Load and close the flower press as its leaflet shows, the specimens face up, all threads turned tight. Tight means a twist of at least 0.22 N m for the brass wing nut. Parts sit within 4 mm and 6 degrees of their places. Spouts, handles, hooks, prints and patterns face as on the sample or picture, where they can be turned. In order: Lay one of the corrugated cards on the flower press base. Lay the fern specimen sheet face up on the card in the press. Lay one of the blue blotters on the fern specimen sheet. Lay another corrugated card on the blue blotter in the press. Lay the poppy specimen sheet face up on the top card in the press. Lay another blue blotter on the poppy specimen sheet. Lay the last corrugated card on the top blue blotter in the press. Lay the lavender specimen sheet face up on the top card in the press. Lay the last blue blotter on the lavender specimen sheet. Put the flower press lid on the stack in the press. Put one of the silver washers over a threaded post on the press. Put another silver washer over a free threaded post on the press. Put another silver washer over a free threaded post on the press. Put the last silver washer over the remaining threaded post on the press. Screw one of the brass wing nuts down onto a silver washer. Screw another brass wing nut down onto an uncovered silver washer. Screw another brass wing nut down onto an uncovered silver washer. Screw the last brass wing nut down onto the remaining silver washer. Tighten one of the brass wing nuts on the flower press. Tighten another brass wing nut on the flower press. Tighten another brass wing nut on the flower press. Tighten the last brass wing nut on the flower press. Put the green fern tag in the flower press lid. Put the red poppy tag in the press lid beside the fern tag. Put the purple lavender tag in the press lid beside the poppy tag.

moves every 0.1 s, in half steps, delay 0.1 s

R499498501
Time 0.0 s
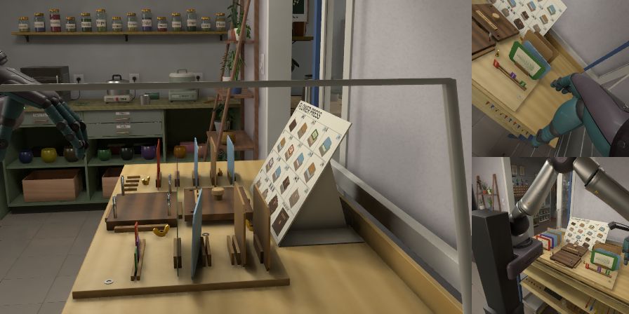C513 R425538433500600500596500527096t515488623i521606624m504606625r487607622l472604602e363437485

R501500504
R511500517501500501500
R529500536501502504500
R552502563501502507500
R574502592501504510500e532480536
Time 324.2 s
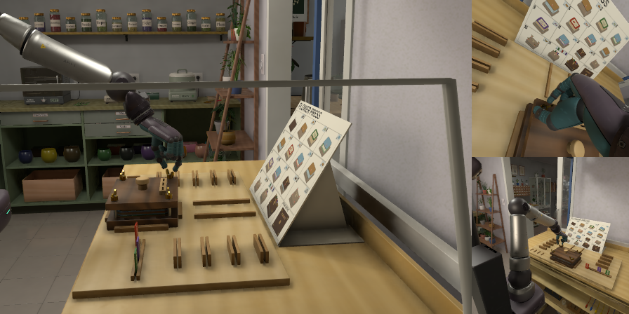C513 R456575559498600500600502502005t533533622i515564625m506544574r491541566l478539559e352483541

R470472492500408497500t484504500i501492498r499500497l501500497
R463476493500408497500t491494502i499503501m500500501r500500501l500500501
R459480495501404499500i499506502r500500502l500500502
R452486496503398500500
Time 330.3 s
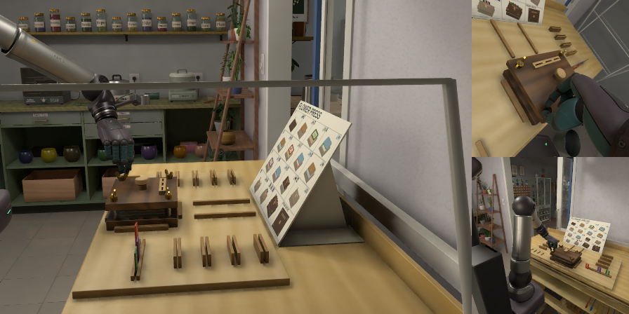C513 R428578556501600500559499419002t515532624i517555623m507544573r490540565l479539558e349481529

R494498494i496514503l500500501
Ri497514503r500500501
Ri496515502
hold
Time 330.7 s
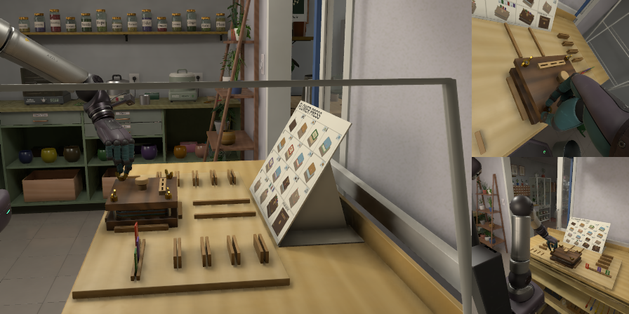C513 R428578557501600500569499428005t515531625i516559625m507544575r490540566l479539559e346481528

R497500489500492500500t500498500i496517502
R496500487500476503500i496518502
R496500484500450503500
R496496482500420503500i496517502
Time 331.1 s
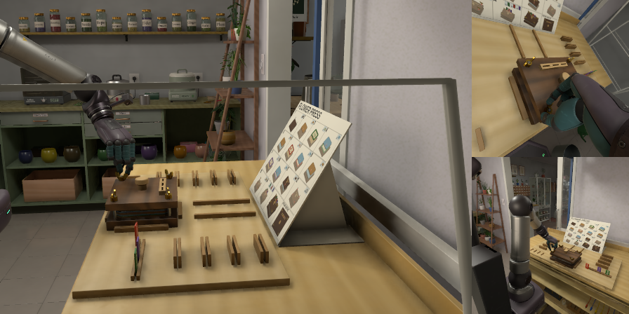C513 R428578557501600500578500437010t515529625i515566626m507544575r490540566l479539559e343480527

R493490481499402501500i497513501
R493480487499400501500i499503500
R496476490499422499500t495500500i501490499
R499478490t492500500i502488499
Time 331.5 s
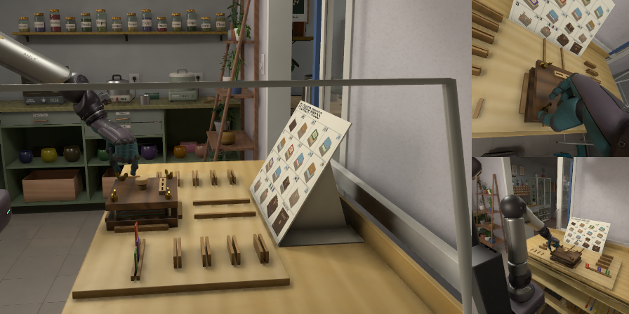C513 R427576555499600500599501483016t521528625i514575627m507544574r490540566l479539559e331479524

R500484492500482497500t491501499i501490499
Rt498500499i501495499
Rt501500500
hold
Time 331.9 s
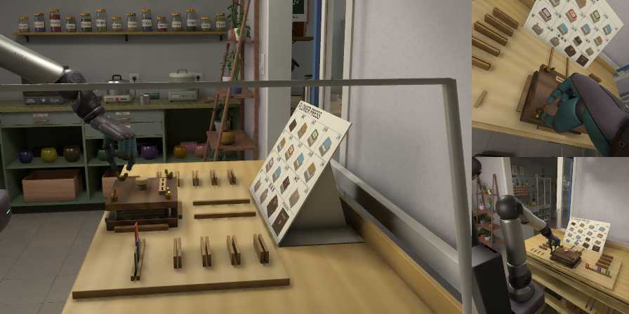C513 R428574554500600499600500491010t514529624i515565625m507544574r490540566l479539559e328479524

hold
R499500499501480501500
R497500500501458501500
R499498499500444500500
R499496499501440499500
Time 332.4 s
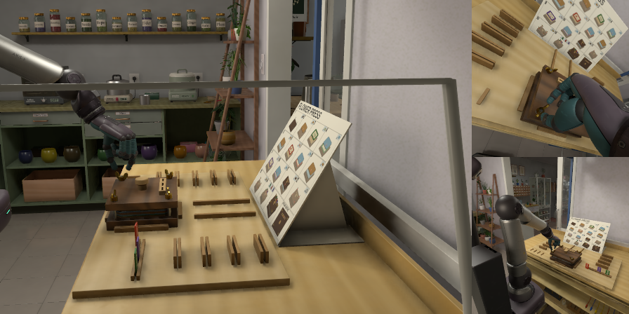C513 R427574555499600500600501504010t515529624i515565625m507544574r490540566l479539559e327479524

R500498497501438499500
R500498497501438499500
R500498500501436499500
R500498500500436497500
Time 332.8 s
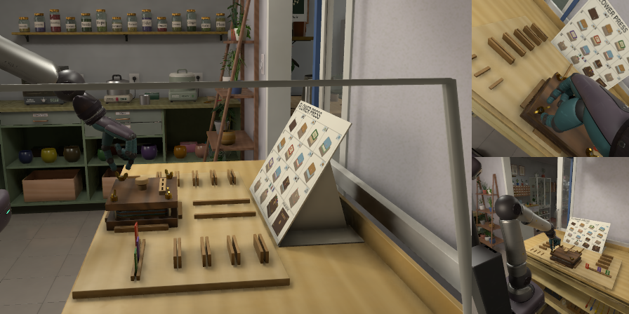C513 R427574554498600500593502537010t515529624i515565625m507544574r490540566l479539559e329479524

R501496501500450497500
hold
R500498500501488499500
hold
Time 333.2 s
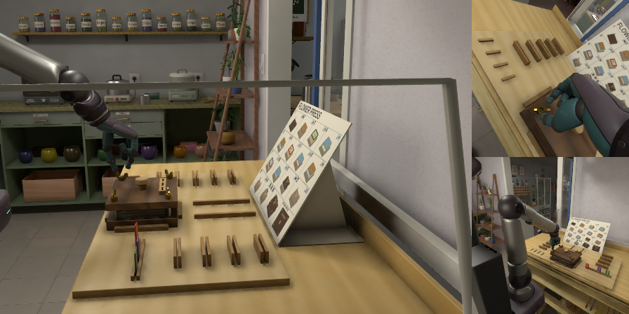C513 R427574555500600499580501559010t515529624i515565625m507544574r490540566l479539559e331479524

hold
hold
hold
R499500499t500503499i500498499
R499506499t501512497i501489497m500500498r500500498l500500499
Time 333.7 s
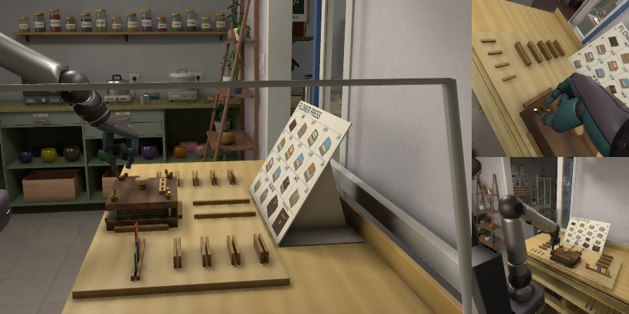C513 R427574555500600500580500560009t515529624i515564625m507544574r490540566l479539559e331479524

R497510497500502500500t500504499i500497499m499500500r500500499l501500500
R497514497500504500500t502514496i502488496m500500498r500501498l500500498
R497514497t500495502i499506502m500500501r500500501l500500501
R497514500500504500500t501505499i501496499m500500499r500500499l500500499
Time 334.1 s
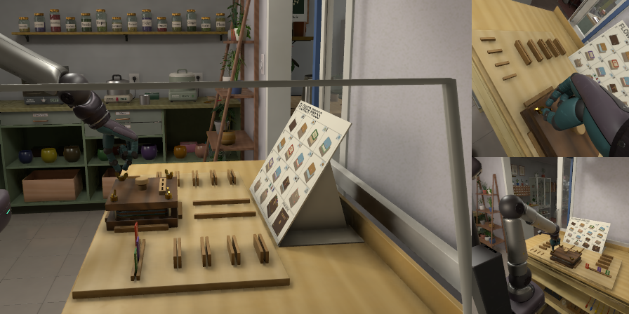C513 R427576554500600500581500559000t516540622i517555623m507544573r490540565l479539558e332479524

R497514500500504500500t499491503i499508503m500500501r500500501l500500501
R499512499500516500500t499494501
R499508499500532500500
R499502499500544500500
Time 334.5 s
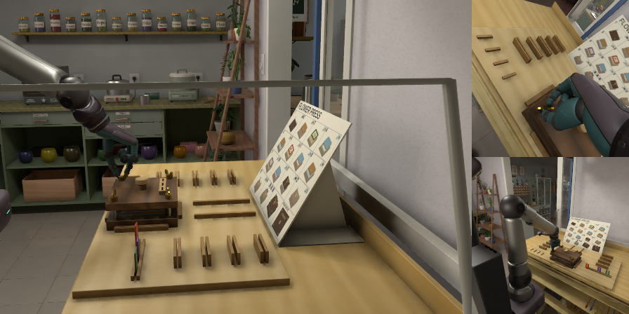C513 R427578554499600500585501552006t515532624i516562625m507544574r490540566l479539559e332479524

R497498500500552500500
R499498499501554499500
R500498500501556499500
R500498500501554499500
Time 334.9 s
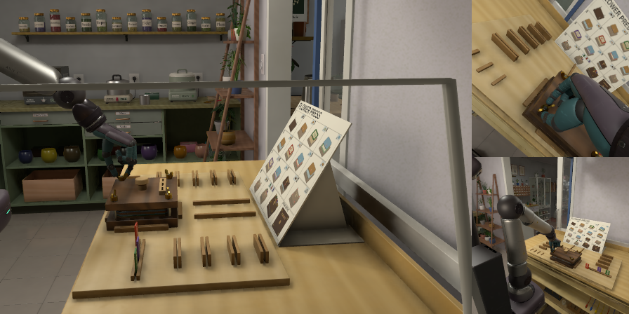C513 R427578554499600500597501525006t515531624i516563626m507544574r490540566l479539559e330479524

R500498500500554500500
R500498497499554499500
R503496497500554497500
R503496497500554497500
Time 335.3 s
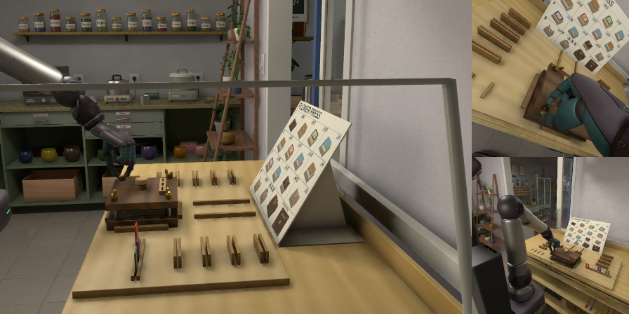C513 R427578555499600500600501495007t514531624i516563626m507544574r490540566l479539559e330479524

R501498499500554497500i499500500
R500498497499554499500t503501501
R500498497500552500500t505501501
R499498496500552500500t507502500
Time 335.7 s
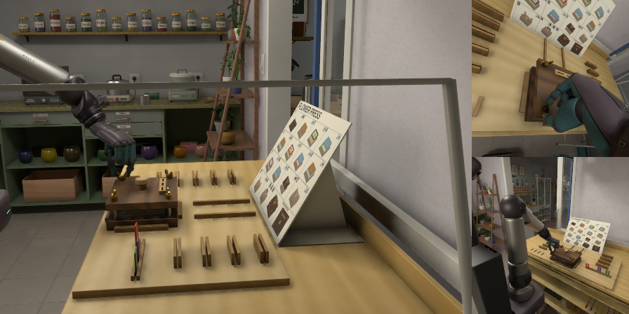C513 R427578555500600500594500467009t510529625i516563626m507544574r490540566l479539559e334479525

R499498496500552500500
R499498496500552500500t508503499
R499498496500554500500t509503499i498500499
R499498496500554500500t510504499
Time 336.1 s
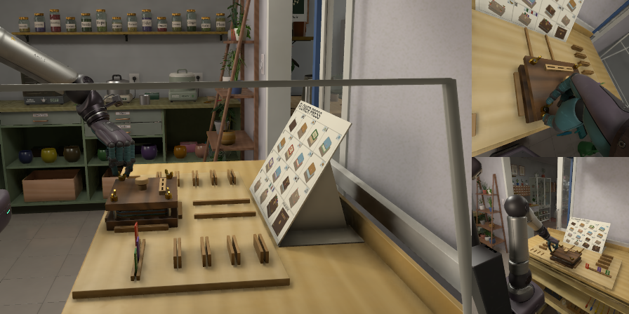C513 R427578555500600501581500441009t510529624i516563626m507544574r490540566l479539559e340480527

R497498497500554500500t511504500
R497498497500552500500
R497498497500552500500t507508498i500494498m500500499
R496498496500546500500t507515496i501486496m500500497r500500497l500500498
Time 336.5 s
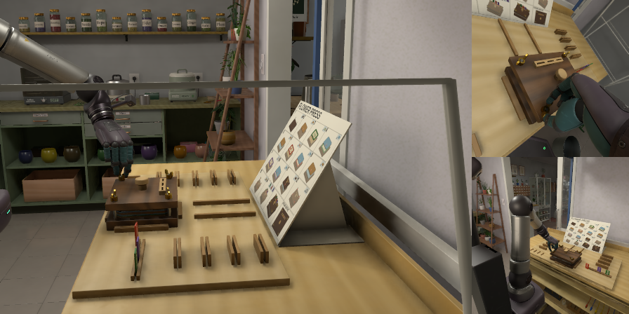C513 R428578555500600501561501421009t507529624i516563625m507544574r490540566l479539559e347481530

R496498496499536501500t509519494i502483494l501500497
R493498496499526501500t511520495i502482494m500500497r500500497
R493498496499522501500t512517496i501485495m500500497r500500497l501501497
R494498497500520500500t511509498i499489496m500500497
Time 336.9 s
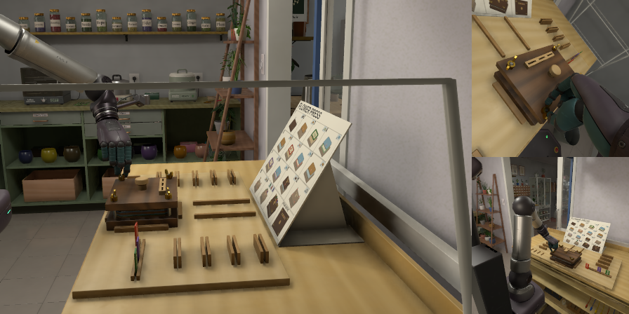C513 R428578554501600500547500412000t507541621i519557624m507544570r491540562l479539556e351482531

R493498498500520500500t508500501i498495498m500500497r500500497l500500498
R493498498501526501500t509497502i498498499m500500497r500500497l500500498
R496498498500496500500t510496503i498501500m500500497
Rr499501499l500501499
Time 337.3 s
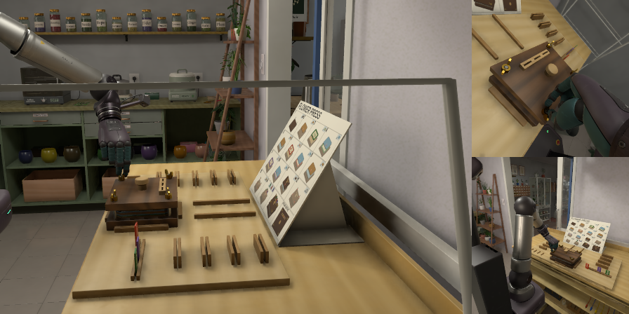C513 R428578554501600500539500408000t504541621i518556624m507544566r491540559l479540553e353482532

Rr499502500
hold
hold
hold
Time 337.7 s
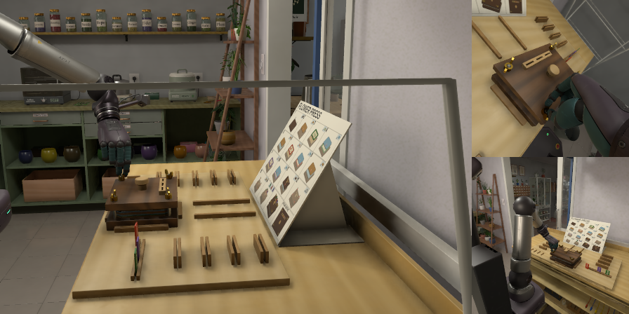C513 R428578554501600500545500410000t505541621i518556624m507544566r490542559l478541553e351482532

R499498499500500500500t510495502m500500501l500500501
Rm500500502r500500501
hold
hold
hold
R497498497500500500500
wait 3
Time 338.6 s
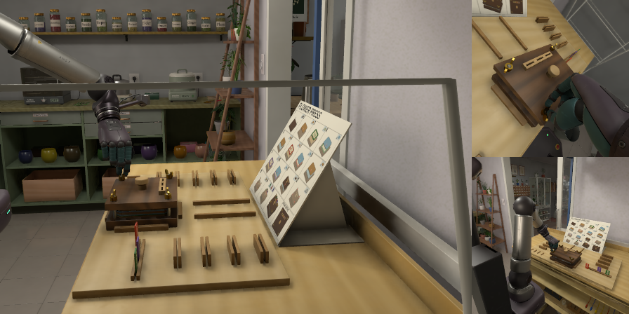C513 R428578554501600500545500411000t506539621i518555623m507544567r490542560l478541554e352482532

R494498497500488500500i499503501m500500501
R492498497500470500500t509494502i498505501m500500502r500500502l501500502
R490496498499440501500t509491503i498508502m500501504r500499505l500500502
R490492498500414503500t508490503i498509502m500501504r500500504l501498504
R490484498499398501500t508489503i498510502r500500502
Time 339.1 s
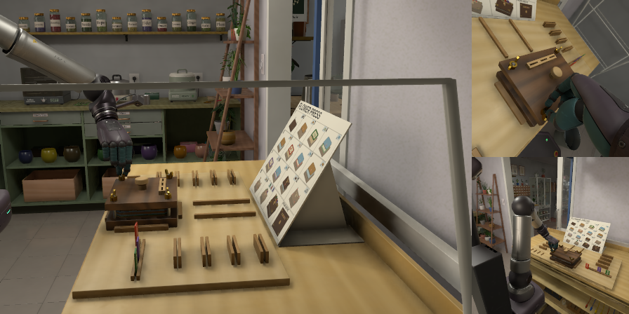C513 R428578554501600500562500421000t509538622i517556624m507544570r490541563l478540556e345480529

R490476498500398500500t507487503i497510501m499500502r500500502l501499503
R494476500499418499500t505487503i498507501
R497480500499446499500t501495501i499502500m500499501
R500486500499470499500t498502500i500498500m500499501r500499501
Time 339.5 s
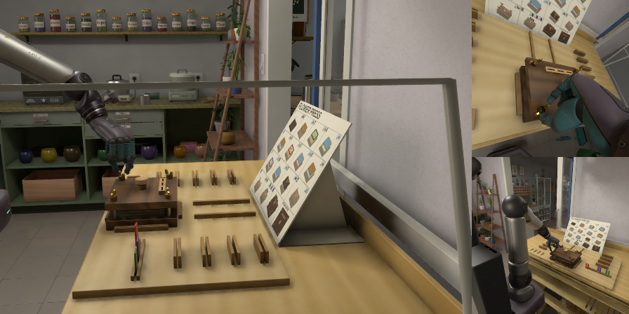C513 R427575554500600500593500462015t518525625i515568626m506545573r490541565l479539559e332479524

hold
Rm500500501
Rm500500501
R500498497501500499500
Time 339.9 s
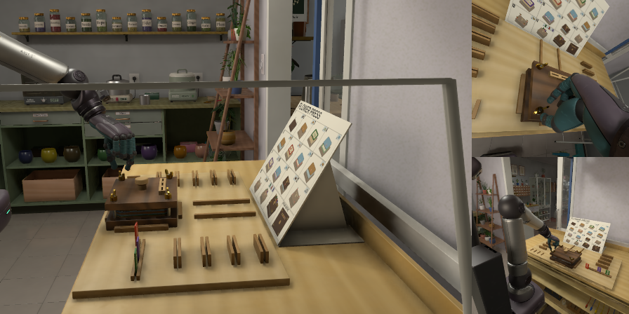C513 R427574554500600499596500471011t515528625i515565625m506544574r490540566l479539559e331479524

hold
hold
R499500499
R499502499t500505499i501496499
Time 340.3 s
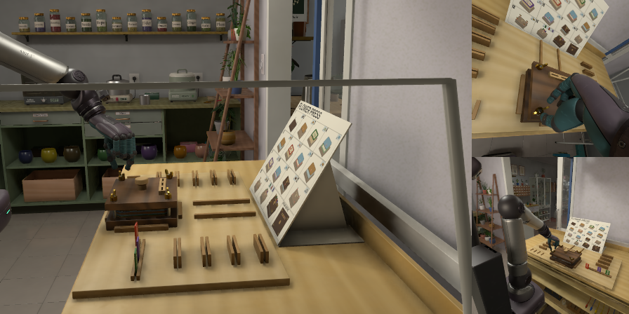C513 R427574554500600500596500471011t515528625i515565625m506544574r490540566l479539559e331479524

R499508499500502500500t501514496i502487496m500500498r500500498l500500498
R497512500t500507498i501494498m500500499r500500499l500500499
R499514501501504501500t501513496i502488496m500500497r500500498l500501498
R499514501t499498501i499503501m500500501r500500501l500500501
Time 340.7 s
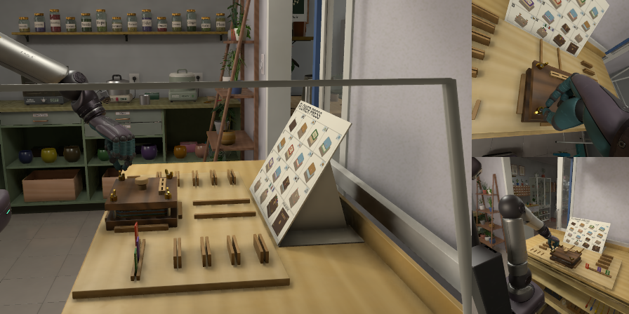C513 R427575555500600500595500470000t516539622i517555622m506544573r490540565l479539558e332479524

R499514499500504500500t501506498i501495499m500500499r500500499l500500499
R499514499500506500500t499490503i498509503m500500502r500500502l500500502
R499512499500528500500r500500501
R499506499500562500500
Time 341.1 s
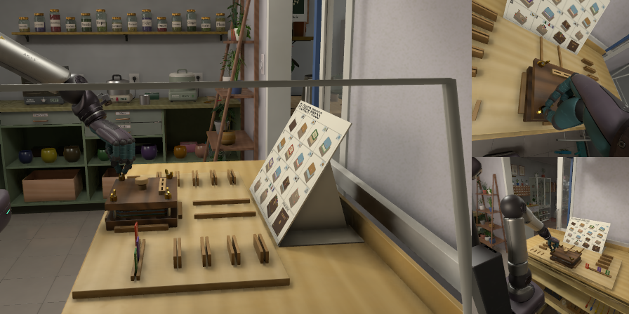C513 R427578555500600500593500464002t515535624i516560625m506544574r490540566l478539559e334479525

R499502499500576500500t500495501
R500500497500572500500
R499500496500560500500
R497500497500552500500t503500500
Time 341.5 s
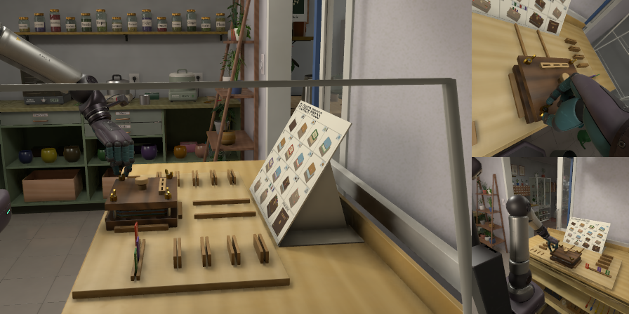C513 R427578555500600501573501431008t511530624i516562625m506544574r490540566l478539560e343480528

R496500496499550501500t505501500i499501501
R496500496499550501500t508501500
R493500496499544501500t510502500
R492500494500534500500t514502500i498502500
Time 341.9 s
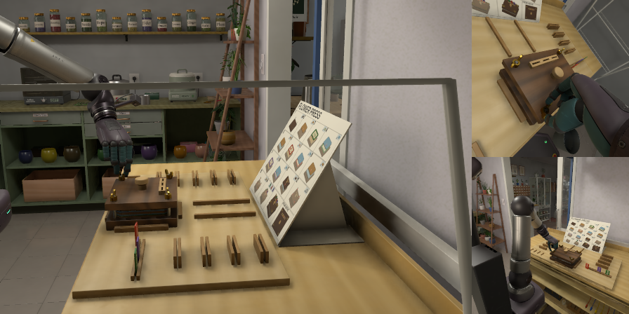C513 R428578555500600500552500415008t505529624i518562626m506544574r490540566l478539560e349481531

R492500494499526501500t516502501
R497498497500500500500t519503501i496503500
Rt521503501
Rt524503500i495503500
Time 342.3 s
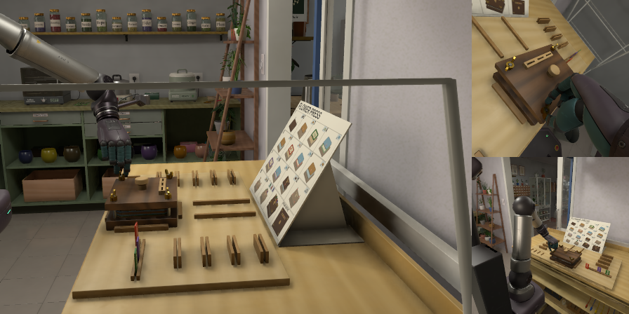C513 R428578555501600500549499413007t505530624i518562626m506544574r490540566l478539560e350482531

Rt525503500
Rt527504500i495503500
Rt529503499
R496498496500494500500t529502499i493505500
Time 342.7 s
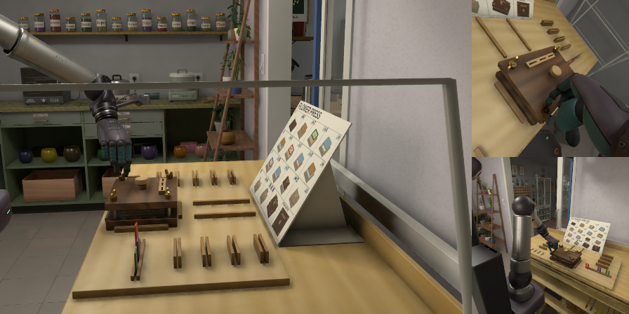C513 R428578555501600500551500414008t505530624i517562626m506544574r490540566l478539560e350481531

R496498496499480501500t530502498i493505499
R496496496499452501500t531503498i493506499
R494492494498420504500t531503498i493506499
R500482494499400501500i493506500
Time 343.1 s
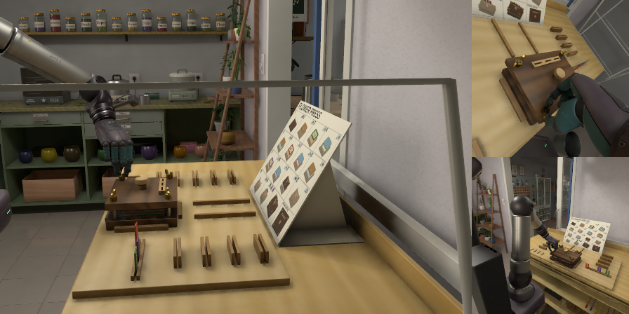C513 R428578555500600501570500429009t512529623i515563624m506544574r490540566l478539560e344480528

R511468495499392501500t515503500i497503500
R540458501499398499500t503510498i501493498m500500498r500500499l501500498
R585458510500410497500t495520495i503481495m500500497r500500497
R619472511500426497500t493514496i503485496m500500497l501500497
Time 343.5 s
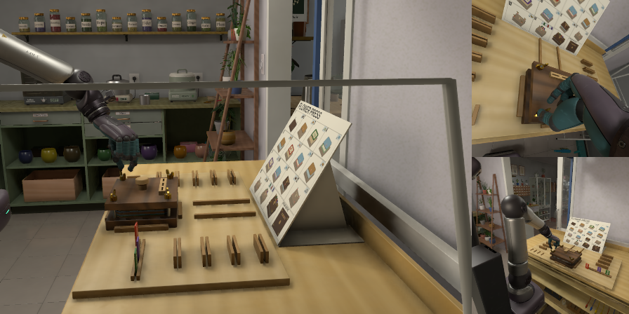C513 R432573556498600500598501479000t520539622i516558623m506544572r490540565l479539558e335479525

R638488509500440497500t495490503i499507503m500500502r500500501l500500501
R631502507500454497500m500500502
R602512505500468497500m500500502
R564512503500480497500t499496500m500500501r500500501
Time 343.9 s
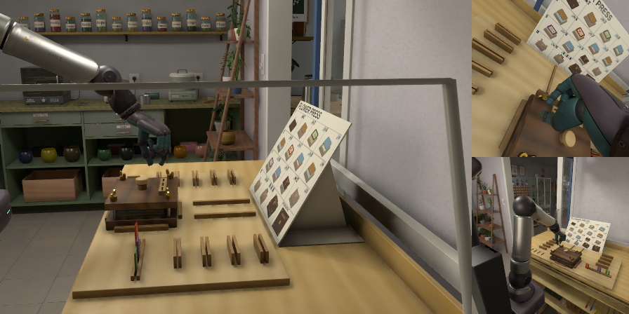C513 R453573558499600499600501509008t516530625i515564626m507544573r490540565l479539559e351482526

R531508501
hold
hold
hold
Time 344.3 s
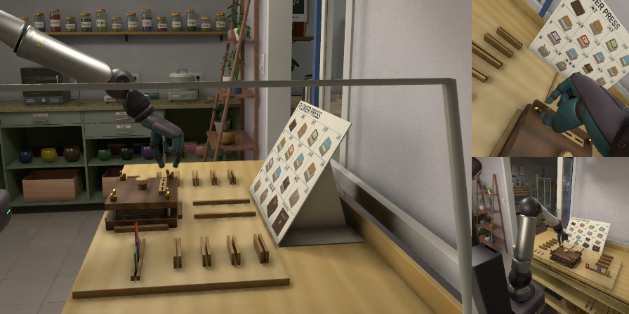C513 R457574558500600499599500513009t515529624i515564626m507544574r490540566l479539559e355483526

hold
Ri500498499
R499502499t500504499i501493498m500500499
R500508497501502499500t500502500i500499500m499500500
R501512499t501507498i501494498m500500499r500500499
R501514499t501515496i502486495m500500497r500500497l500500497
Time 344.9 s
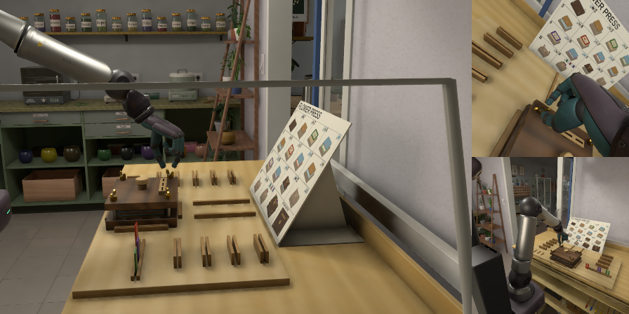C513 R458575558500600500599500513005t515532624i516561625m506544574r490540566l479539559e356483526

R499512499503502500500t499498501i499503501m500500501r500500501l500500501
R499512499503504500500r500500501l500500501
R500512497500504500500m500500502
R499512499500522500500t500497501
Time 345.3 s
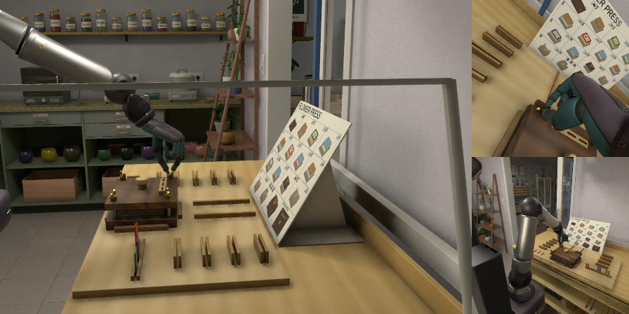C513 R458577558500600501599500511004t515533624i515561625m506544574r490540566l478539559e357483526

R497508497499550501500
R497504500500574500500
R499498499499596499500
R500496497500606497500
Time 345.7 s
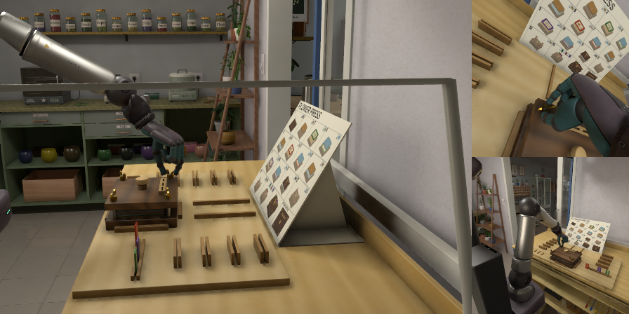C513 R458579558499600501599501483007t515531625i515562626m506544574r490540566l478539559e358484534

R500494497499596499500
R499496499499578499500e530518543
R499496499499562499500
R497496497499556499500
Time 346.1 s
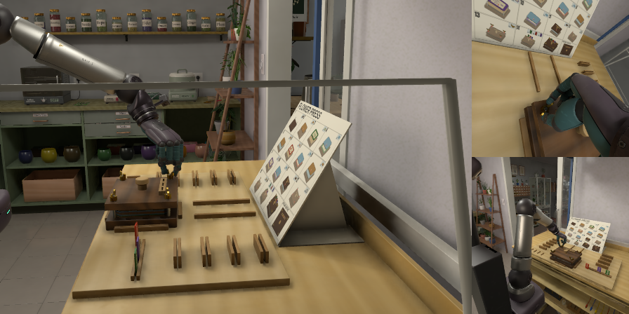C513 R458579558500600501578500437008t511530625i516563626m506544574r490540566l478539559e362487543

R497498497499554499500t506502500
R496498496500552500500t508502500
R496498496500552500500t511503499
R496498496500552500500t513503500
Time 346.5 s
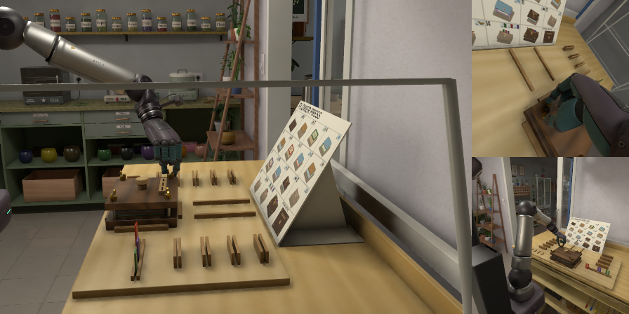C513 R458578558501600500557500418008t506529624i517563626m506544574r490540566l478539559e366490548

R494498497499544501500t515503500i498500499
R494496497500534503500t517504500
R494496497501526501500t518504500
R494496497501522501500t520504500i497499500
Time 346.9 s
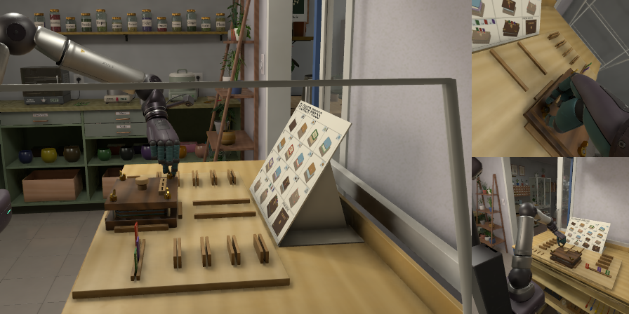C513 R458579558501600500537499407008t507530624i517563625m506544574r490540566l478539559e370492551

R494496497500520500500t512507499i498496499
R497498497500500500500t510513497i500490496m500500497r500500498l500500498
R497498497500494500500t511520495i501483494r500500497l501500497
Rt511519495i501483494m500500497r500500497
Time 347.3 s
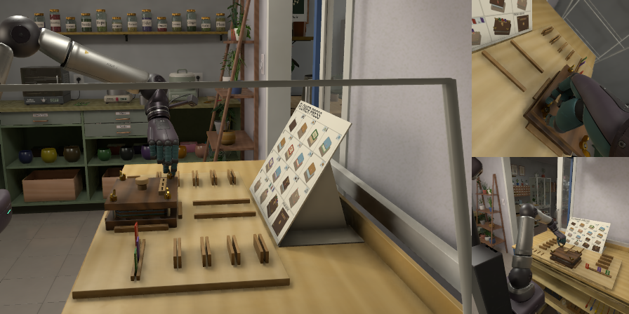C513 R458579558501600499533499406007t506531623i517563625m506544573r490540565l478539558e370493551

Rm500500497r500500497l501501497
Rm500500497r500500497
Rm500500497l500500498
R497496500500490500500t508506499i500489496m500500499l501500500
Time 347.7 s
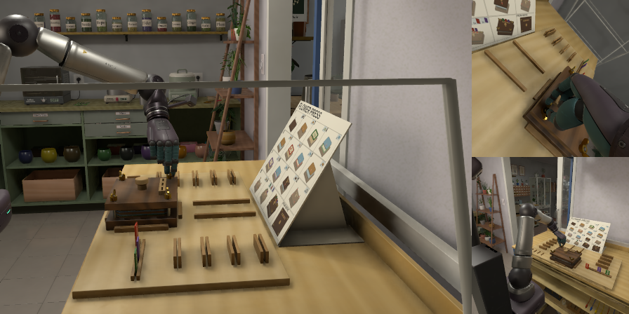C513 R458579558501600500535499406000t507540621i517560625m506544569r490540561l479540555e370493551

R496496501500476500500t508497501i499497499m500500503r500500502l500500502
R496494501501448501500t507489502i498504500m500500502r500500504l500500503
R496490501501422501500t507487503i498506500m500500502l500500503
R496480501501402501500t508485503i498507500m500500502r500501503
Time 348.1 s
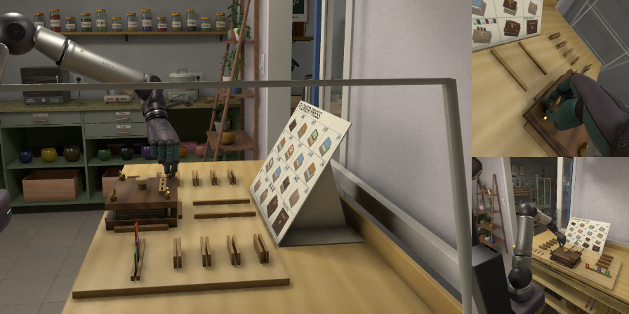C513 R458579558500600500550500413000t510538621i516561625m506544570r490540563l479540557e366490547

R496470504501392501500t507485504i498506501r500500502l500500502
R497466503500404500500t506486503i499502501m500500502
R499468499500426497500t502495501i500499500m500500502l500499501
R499476499500454497500t498503500
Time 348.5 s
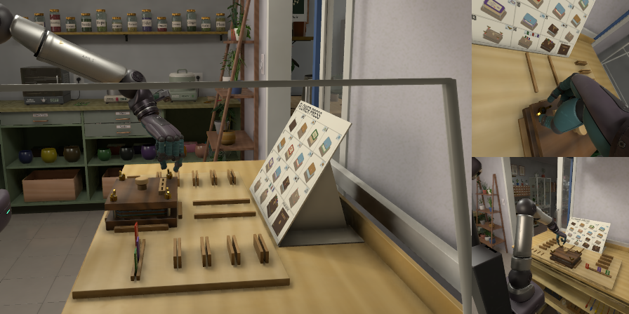C513 R458574558499600500588501452018t518522625i514568626m507544573r491540566l479540559e358484537

Rt497505499
hold
hold
R497496497
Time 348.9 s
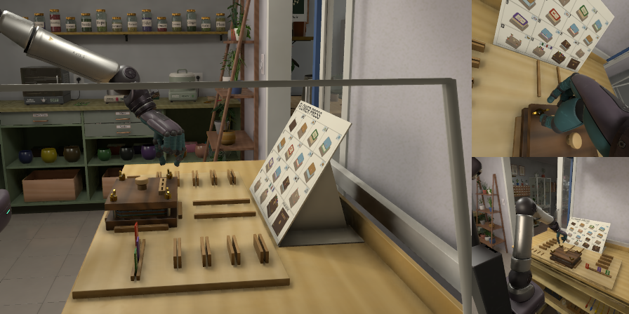C513 R458572558500600500594500466013t515527624i515567625m507544574r491540566l479539559e356483536

hold
Ri500501501
Rt500493501i500509502m499501507
Rt500480502i501521502m498507528
Rt500468500i504530499m497531546
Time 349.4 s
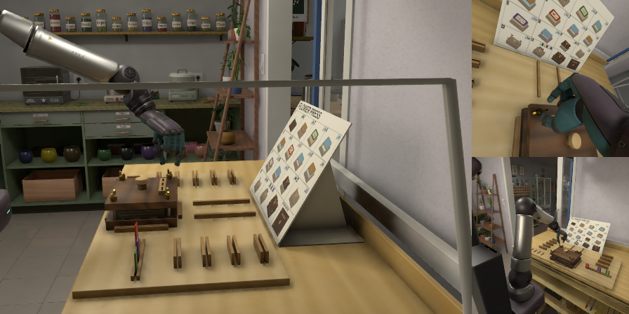C513 R458572558500600500594500466019t515523625i515573627m506544578r491540566l479539559e356483535

Rt500469497i506527497m499551541
Rt500479497i506518497m500551522
Ri505509498m503533504
Rm502516499
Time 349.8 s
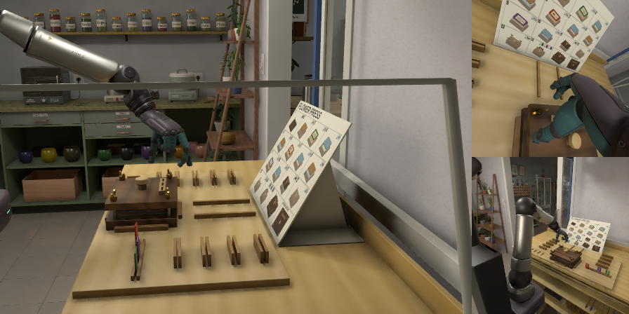C513 R458572558500600500594500466096t515489623i521605625m504596626r491540566l479539559e356483535

hold
R499500493t500509501i501491501m501489500
R496500482500498500500t500516502i500488501
R497498459500494500500t500515501i500488500m500487500
